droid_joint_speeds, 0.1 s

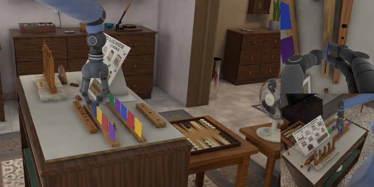R joints 115 55 -130 109 -69 9 -42, 688 -433 84, -4 0 -100, -100 -3 4, 0, tips 0 -11 177, 15 11 178, -15 10 179. Torso joints 687. Base. Camera 349 -1748 610, 36 87 -34, 93 -37 4

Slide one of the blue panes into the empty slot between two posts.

[0.13, 0.03, 0.07, 0.06, -0.15, 0.09, 0.02, 1.00, 0.000, 0.000, 0.000, 0.000, 0.000, 0.000, 0.000, 0.000, 0.000, 0.000, 0.000, 0.000, 0.00]
